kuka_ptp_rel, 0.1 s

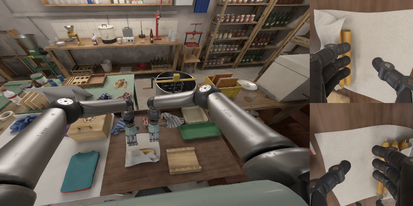R joints 80 8 -118 72 -62 12 -25, 482 -35 82, -23 5 -97, -97 -3 23, 34, tips 0 -26 145, 23 25 147, 0 25 147, -23 25 147. L joints 78 14 -117 69 -67 17 -35, 470 109 75, -35 -4 -94, 94 -3 -35, 34, tips 0 27 145, 23 -25 146, 0 -25 146, -23 -25 146. Torso joints 891. Base. Camera 136 -8 818, 68 -8 -73, -11 -99 0

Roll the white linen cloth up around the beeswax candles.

R: PTP_REL {A1 0.04, A2 -0.98, A3 -0.29, A4 -0.72, A5 0.01, A6 -1.18, A7 0.41}
R: GRIP(33.6)
L: PTP_REL {A1 0.34, A2 0.60, A3 0.04, A4 1.21, A5 0.60, A6 -2.19, A7 0.95}
L: GRIP(34.4)
